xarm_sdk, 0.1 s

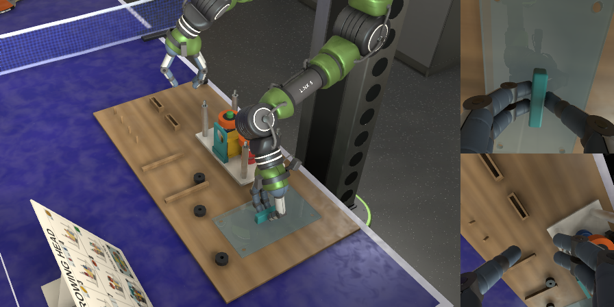R 442 -50 180, 0 0 -100, -90 44 0, 36, tips 0 -27 146, 12 26 146, -12 26 146. L 440 342 34, 0 0 -100, 0 100 0, 8, tips 0 13 144, 12 -12 147, -12 -12 146. Base. Camera 948 938 901, -42 -62 -66, -84 54 2
right.set_servo_cartesian([442.2, -49.7, 179.6, -179.9, 0.2, -116.4])
right.set_gripper_position(245)
right.move_thumb(0.0, -27.4, 145.7)
right.move_index(11.5, 26.3, 146.3)
right.move_middle(-11.5, 25.9, 146.3)
left.set_servo_cartesian([440.2, 342.0, 34.2, -180.0, 0.0, -179.9])
left.set_gripper_position(56)
left.move_thumb(0.0, 13.3, 144.5)
left.move_index(11.5, -12.1, 146.5)
left.move_middle(-11.5, -12.3, 146.1)
base.move(0.0, 0.0, 0.0)

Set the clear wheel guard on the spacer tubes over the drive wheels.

right.set_servo_cartesian([442.1, -49.7, 179.6, -179.9, 0.1, -116.5])
right.set_gripper_position(243)
right.move_thumb(0.0, -27.3, 145.8)
right.move_index(11.5, 26.4, 146.2)
right.move_middle(-11.5, 26.1, 146.2)
left.set_servo_cartesian([440.1, 342.3, 42.3, -180.1, 0.0, -179.9])
left.set_gripper_position(0)
left.move_thumb(0.0, -17.0, 125.4)
left.move_index(11.5, 15.1, 132.0)
left.move_middle(-11.5, 13.0, 132.7)
